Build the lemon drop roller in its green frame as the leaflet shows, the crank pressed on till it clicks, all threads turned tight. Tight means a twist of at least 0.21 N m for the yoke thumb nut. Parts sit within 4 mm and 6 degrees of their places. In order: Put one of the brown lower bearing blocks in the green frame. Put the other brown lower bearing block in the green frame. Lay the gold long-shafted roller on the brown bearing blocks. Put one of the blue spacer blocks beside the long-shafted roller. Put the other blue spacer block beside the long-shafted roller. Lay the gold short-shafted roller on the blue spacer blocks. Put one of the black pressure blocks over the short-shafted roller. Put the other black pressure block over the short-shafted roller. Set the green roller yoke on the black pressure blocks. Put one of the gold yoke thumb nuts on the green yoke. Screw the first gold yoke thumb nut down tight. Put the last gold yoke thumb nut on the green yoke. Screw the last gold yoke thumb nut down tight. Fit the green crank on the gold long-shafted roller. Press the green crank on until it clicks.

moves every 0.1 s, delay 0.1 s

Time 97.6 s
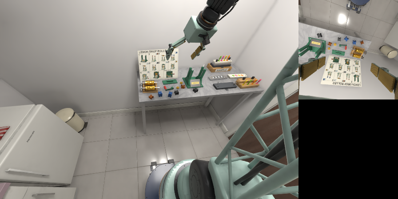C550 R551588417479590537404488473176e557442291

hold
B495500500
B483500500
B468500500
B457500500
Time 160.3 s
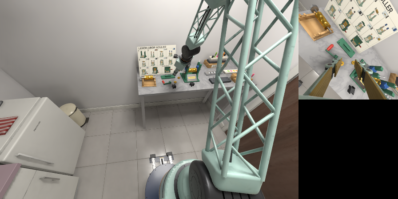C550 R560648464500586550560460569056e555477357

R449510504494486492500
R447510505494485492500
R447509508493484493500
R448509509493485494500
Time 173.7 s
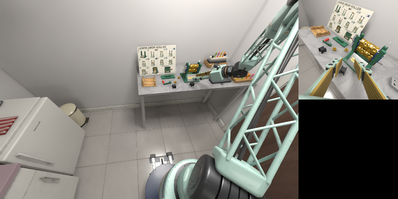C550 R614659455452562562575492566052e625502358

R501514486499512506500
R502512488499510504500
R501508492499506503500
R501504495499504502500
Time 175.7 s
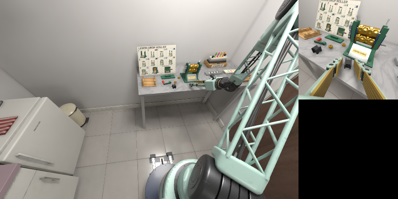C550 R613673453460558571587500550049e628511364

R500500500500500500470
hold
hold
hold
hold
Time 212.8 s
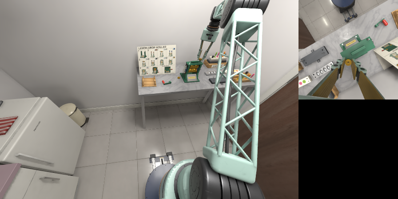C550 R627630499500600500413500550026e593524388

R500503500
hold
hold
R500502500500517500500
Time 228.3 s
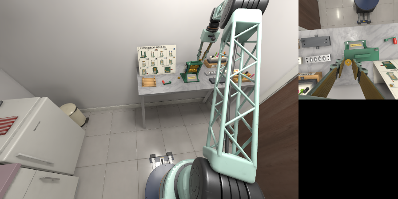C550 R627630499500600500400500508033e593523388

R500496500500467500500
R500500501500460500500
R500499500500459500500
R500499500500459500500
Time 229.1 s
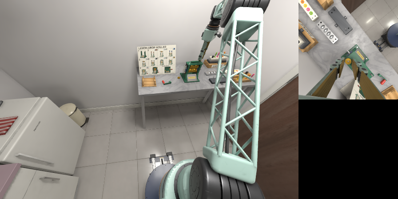C550 R627628499500600500448500414033e593523387

R500500500499459500500
R500500500499459500500
R500500501500459500500
R500500500500459500500
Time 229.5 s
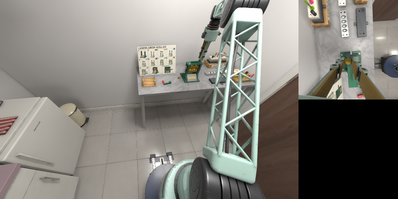C550 R627628499500600500508500400033e593523388

R500500500500459500500
R500501500500459500500
R500500500500459500500
R500499500500459500500
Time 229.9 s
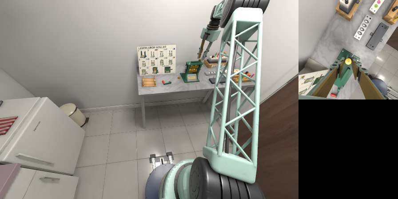C550 R627628499500600500559500419033e593523388

R500500500500459500500
R500500500500459500500
R500500500500459500500
R500500500500459500500
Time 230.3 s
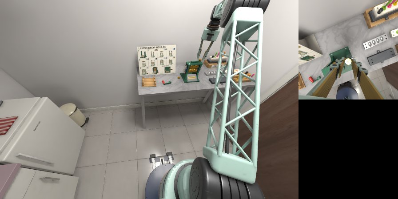C550 R627628499500600500597500476033e593523387

R500500500500459500500
R500500500500459500500
R500500500500460500500
R500500500500459500500
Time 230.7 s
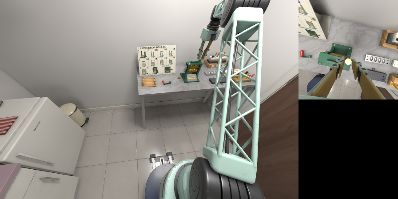C550 R627628499500600500595500530033e593523387

R500500500500459500500
R500500500500459500500
R501500500500459500500
R500500500500459500500
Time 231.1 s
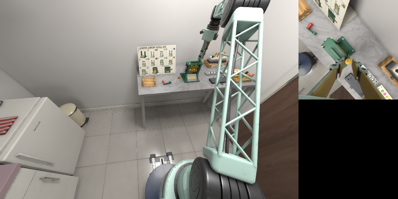C550 R627628499500600500560500580033e593523388

R500500500500460500500
R500500500500460500500
R500500500500459500500
R500500500500459500500
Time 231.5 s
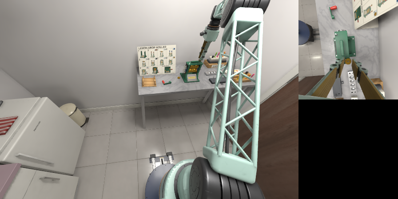C550 R627628499500600500494500600033e593523388

R500500500500459500500
R500500500500459500500
R500501500500459500500
R500501500500459500500
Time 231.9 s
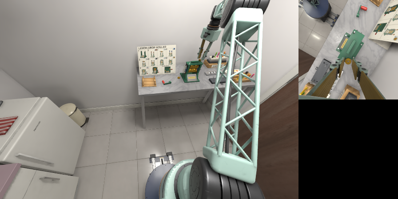C550 R627628499500600500437500577033e594523388

R500504500500469500500
R500509500500486500500
R500510500
R500506500500500500500
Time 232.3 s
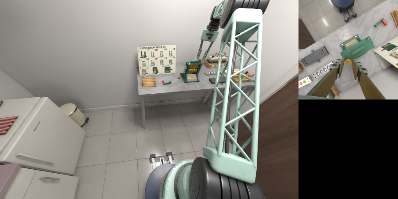C549 R627630499500600500413500550033e594524388

hold
hold
hold
R500500500500500500480
hold
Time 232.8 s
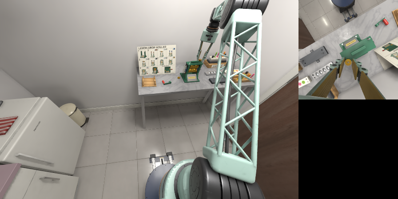C550 R627632499500600500413500550033e594524388

hold
hold
hold
hold
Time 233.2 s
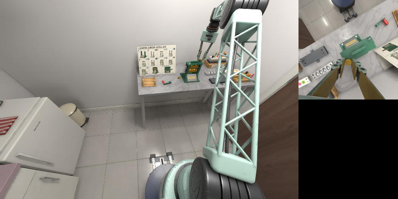C550 R627632499500600500413500550027e594524388

R500500500500509500500
R500500500500526500500
R500500500500538500500
R500500500500541500500
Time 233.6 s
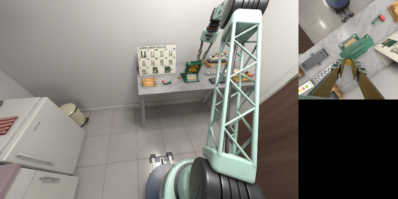C550 R627632499500600500429500570027e594524388

R500500500500541500500
R500500500500541500500
R500500500500541500500
R500500500500541500500
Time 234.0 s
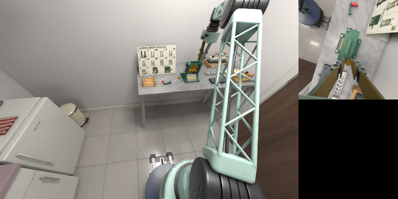C550 R627632499500600500483500599027e594524388

R500500500500541500500
R500500500500540500500
R500500500500541500500
R500500500500541500500
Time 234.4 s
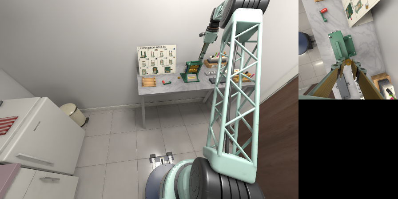C550 R627632499500600500537500593027e594524388

R500500501500541500500
R500500501500541500500
R500500501500541500500
R500500501500541500500
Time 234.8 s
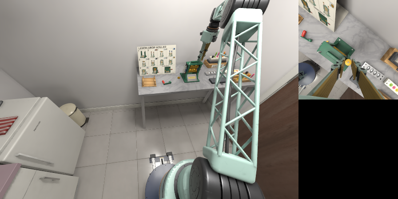C550 R627632499500600500588500547027e594524388

R500500501500541500500
R500500501500541500500
R500500501500541500500
R500500501500541500500
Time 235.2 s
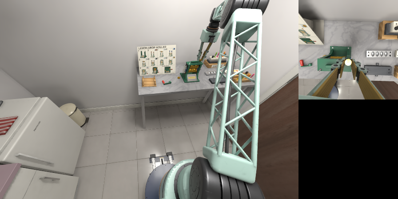C550 R627632499500600500599500487027e594524388

R500500501500541500500
R500500501500541500500
R500500500500541499500
R500500500500541499500
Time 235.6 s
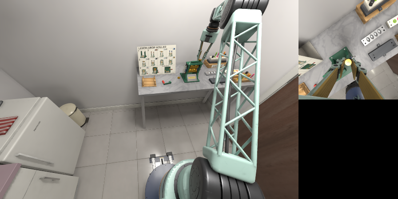C550 R627632499500600500573500431027e593524388

R500500500500541500500
R500500501500541500500
R500500500500541500500
R500500500500541500500
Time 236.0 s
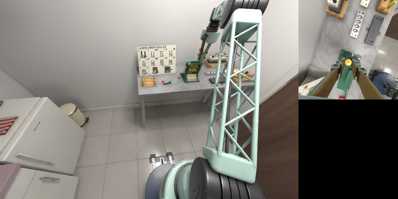C550 R627632499500600500519500402027e593524388

R500500500500540500500
R500500500500541500500
R500500500500541500500
R500500500500541500500
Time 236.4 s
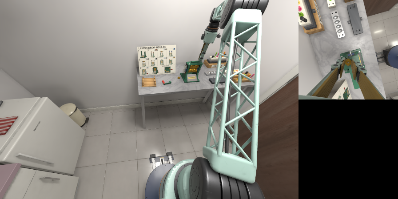C550 R627632499500600500458500409027e594524388

R500500500500541500500
R500500500500541500500
R500500500500541500500
R500500500500541500500
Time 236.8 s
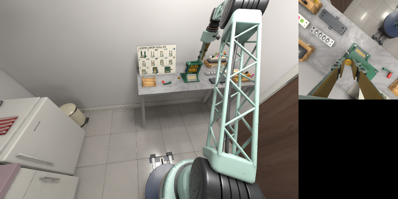C550 R627632499500600500413500451027e594524388

R500500500500541500500
R500500500500538500500
R500500500500523500500
R500500500500508500500
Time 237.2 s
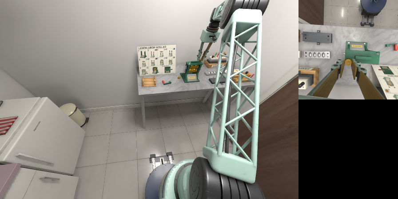C550 R627632499500600500400500501027e594524388

hold
hold
R500500500500500500510
R500500500500500500506
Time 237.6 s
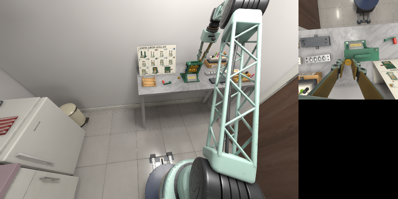C550 R627632499500600500400500509028e594524388

hold
hold
R500499500
R500494500
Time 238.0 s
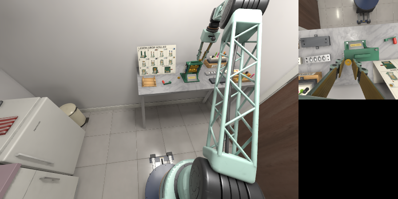C550 R627632499500600500400500509033e594524388

R500489500500497500500
R500491500500483500500
R500496500500467500500
R500499500500460500500
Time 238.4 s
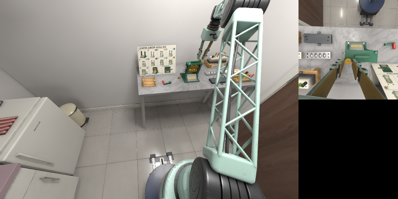C550 R627629499500600500401500483033e594523388

R500499500500459500500
R500500501500459500500
R500501501500459500500
R500500500500459500500
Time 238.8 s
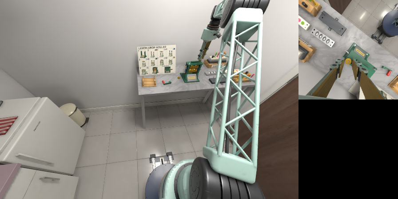C550 R627628499500600500430500429033e593524388

R500499499500459500500
R500500500500459500500
R500500500500459500500
R500500500500459500500
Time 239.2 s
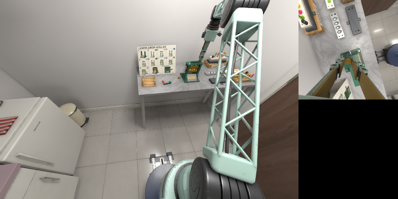C550 R627628499500600500477500403033e593523388

R500500500500459500500
R500500500500459500500
R500500500500460500500
R500500500500459500500
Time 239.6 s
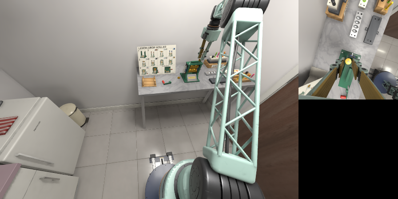C550 R627628499500600500545500411033e593523388

R500500500500459500500
R500500500500459500500
R500500500500459500500
R500500500500460500500
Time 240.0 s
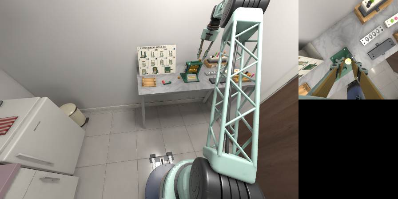C550 R627628499500600500589500454033e593523388

R500500500500459500500
R500500500500459500500
R500500500500459500500
R500500500500459500500
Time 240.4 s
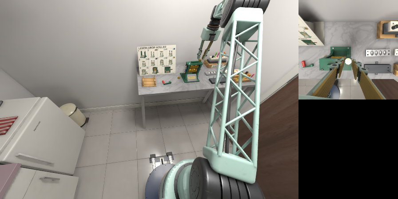C550 R627628499500600500599500515033e593523388

R500499500500459500500
R500500500500459500500
R500501500500459500500
R500500500500460500500
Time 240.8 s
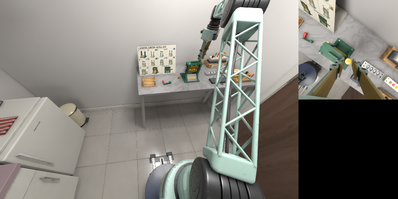C550 R627629499500600500571500570033e593523388

R500499500500460500500
R500500500500459500500
R500501500500459500500
R500500500500459500500
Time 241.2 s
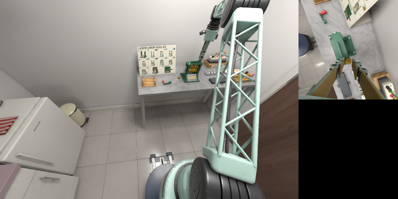C550 R627628499500600500517500598033e593523388

R500500500500459500500
R500500500500459500500
R500500500500459500500
R500500500500460500500
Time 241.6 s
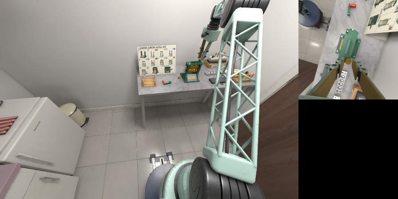C550 R627628499500600500456500590033e593523388

R500500500500459500500
R500501500500459500500
R500504500500469500500
R500510500500485500500
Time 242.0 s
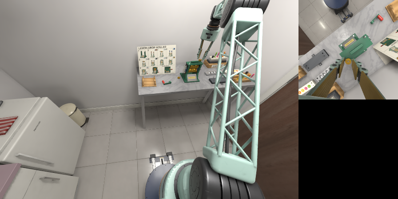C550 R627629499500600500415500552033e593523388

R500511500
hold
hold
hold
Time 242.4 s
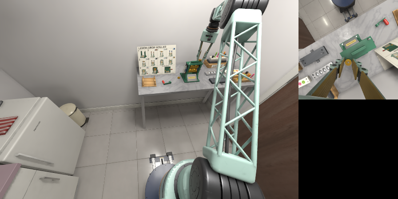C550 R627632499500600500413500550033e593524388

hold
R500500500500500500480
hold
hold
hold
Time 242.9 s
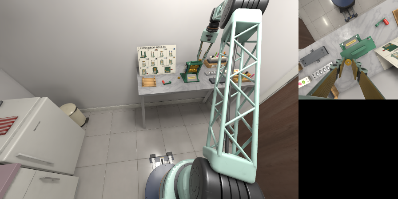C550 R627632499500600500413500550027e593524388

hold
hold
R500500500500509501500
R500500500500526500500
R500500500500538500500
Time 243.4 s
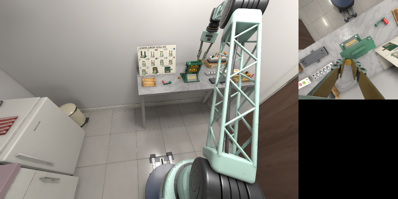C550 R627632499500600500419500559027e593524388

R500500500501541500500
R500500500500541500500
R500500500500541500500
R500500500500541500500
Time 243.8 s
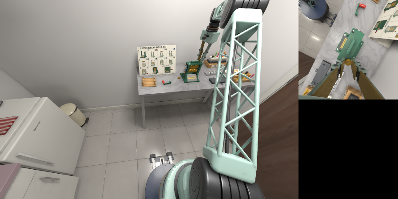C550 R627632499500600500468500595027e593524388

R500500500500541500500
R500500500500541500500
R500500500500541500500
R500500500500541500500
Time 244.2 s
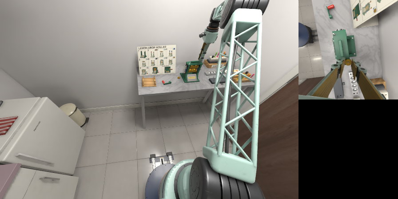C550 R627632499500600500522500598027e594524388

R500500500500541500500
R500500500500541500500
R500500500500541500500
R500500500500541500500
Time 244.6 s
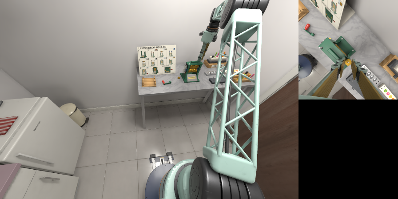C550 R627632499500600500580500560027e594524388

R500500500500541500500
R500500500500541500500
R500500500500541500500
R500500500500541500500
